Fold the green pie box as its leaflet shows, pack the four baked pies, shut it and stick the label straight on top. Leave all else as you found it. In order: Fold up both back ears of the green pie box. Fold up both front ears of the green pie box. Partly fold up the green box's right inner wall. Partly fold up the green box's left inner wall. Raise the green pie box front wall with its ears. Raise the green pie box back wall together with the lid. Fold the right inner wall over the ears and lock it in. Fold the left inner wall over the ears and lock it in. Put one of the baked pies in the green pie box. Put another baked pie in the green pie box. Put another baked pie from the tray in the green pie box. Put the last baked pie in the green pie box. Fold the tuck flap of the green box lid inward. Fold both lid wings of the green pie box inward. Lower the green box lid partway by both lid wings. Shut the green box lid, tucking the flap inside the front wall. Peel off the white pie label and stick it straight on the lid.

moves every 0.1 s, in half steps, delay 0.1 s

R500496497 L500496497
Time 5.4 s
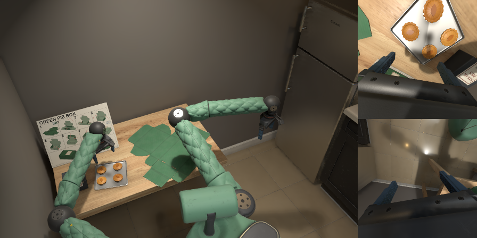C542 R614823572500600500432500427110e492776558 L379844555500600500432500427110e360808431

R500494497 L500494497
R500490497e490506497 L501490498e506500512
R500484497e491498498 L502484497e506494512
R502476497e491490498 L501476496e506486512
R502470497e491484498 L501470496e506480512
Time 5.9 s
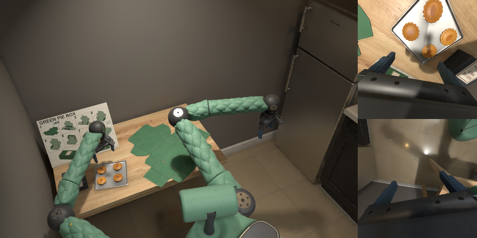C542 R614820572500600500432500427110e492774558 L380841555500600500432500427110e360806431

R501464496e490478497 L500464497e508474513
R500458497e488474499 L501458498e508470513
R500450497e490468497 L500452497e508464513
R500446497e490466497 L500446497e508460513
R500446497e490466497 L500446497e508460513
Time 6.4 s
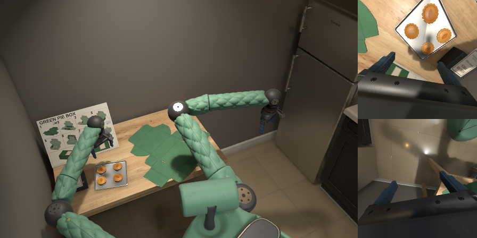C542 R614809572500600500432500427110e492763558 L379831555500600500432500427110e360795431

R501448498e490466497 L502448497e508460513
R502454497e490470497 L501456496e508466513
R501456496e490474497 L500458497e508468513
R500458497e488476499 L500460497e508470513
R500456497e488472499 L501456498e508466513
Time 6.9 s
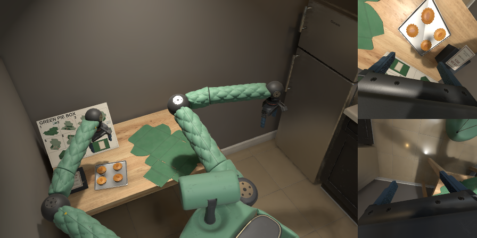C542 R614797572500600500432500427110e492752558 L379819555500600500432500427110e360784431

R501456496e488468499 L501454496e508464513
R501452496e490466497 L501450496e508460513
R502456497e490470497 L501456496e508466513
R501456498e490474497 L500458497e509468514
R500460497e488476499 L500460497e509472514
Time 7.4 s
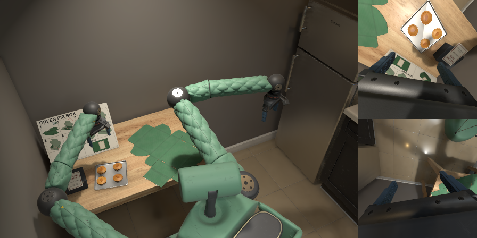C542 R614786572500600500432500427110e492741558 L379808555500600500432500427110e360773431

R500456497e488474499 L501458498e508468513
R500454497e488470499 L501456498e508464513
R501452496e490466497 L501450496e508460513
R501452496e490468497 L501452496e508462513
R501452496e488470496 L501454496e509464514
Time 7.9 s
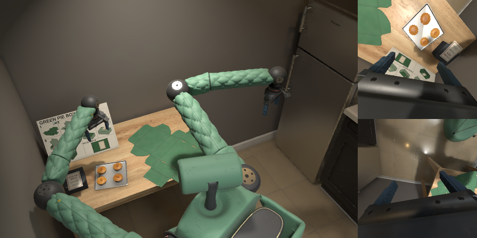C542 R614775572500600500432500427110e492730558 L379797555500600500432500427110e360762431

R500458497e488476499 L500460497e509470514
R500456497e488472499 L500456497e509468514
R501450498e488466499 L500450497e509460514
R501450496e490466497 L501448496e509460514
R501452496e488468496 L501450496e509462514
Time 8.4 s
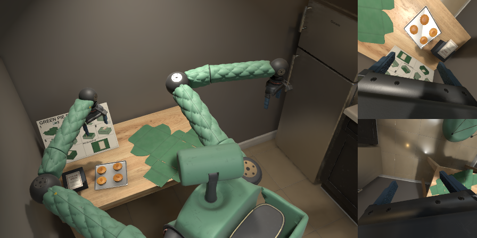C542 R614764572500600500432500427110e492718558 L379785555500600500432500427110e360751431

R501454496e488472496 L502456497e509466514
R501460496e488478499 L501464496e509470514
R500456497e488472499 L500458497e509466514
R500454497e487468498 L500454497e509464514
R501452496e488466496 L502450497e509462514
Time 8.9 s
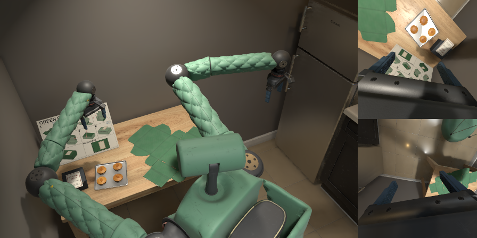C542 R614753572500600500432500427110e492707558 L379775555500600500432500427110e360740430

R501456496e488472499 L501454496e509466514
R501454496e488472499 L501454496e509464514
R502450497e487466498 L500452497e509460514
R501450496e488466496 L500450497e511460516
R501456496e487472498 L501456496e511466516
